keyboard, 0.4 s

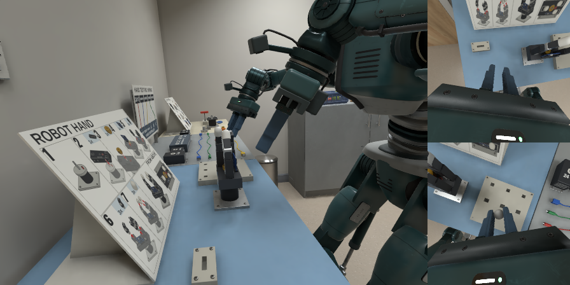R 50 151 803, -49 86 -17, -55 -15 82, 20. L 80 96 387, -48 86 15, 30 0 95, 18. Base. Camera 301, -2 22 97, 100 8 0

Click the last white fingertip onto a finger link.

R> a5 r44 s81 i7 x20
